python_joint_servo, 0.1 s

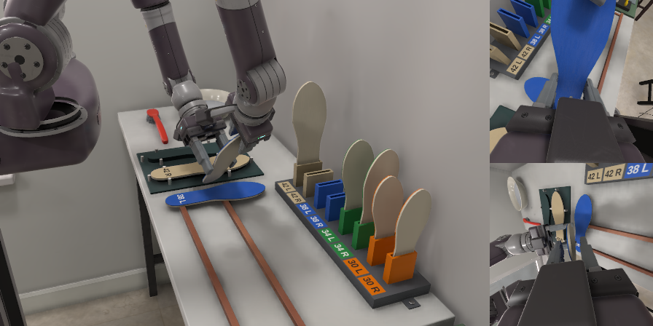R joints 11 28 33 103 68 45 -83, 413 -110 197, 8 66 -75, 20 -75 -64, 34. L joints -11 18 87 62 104 46 -163, 391 -31 105, 20 -75 -64, -97 -26 0, 51. Torso joints 803. Base. Camera 118 -947 598, 30 84 -46, 94 -34 0
right.servo_j([0.200, 0.484, 0.575, 1.792, 1.190, 0.794, -1.449])
right.gripper.move(0.034)
left.servo_j([-0.185, 0.306, 1.525, 1.074, 1.818, 0.801, -2.844])
left.gripper.move(0.051)
torso.move(0.803)
base.move(0.000, 0.000, 0.000)

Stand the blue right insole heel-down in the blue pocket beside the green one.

right.servo_j([0.198, 0.483, 0.578, 1.793, 1.195, 0.792, -1.452])
left.gripper.move(0.046)
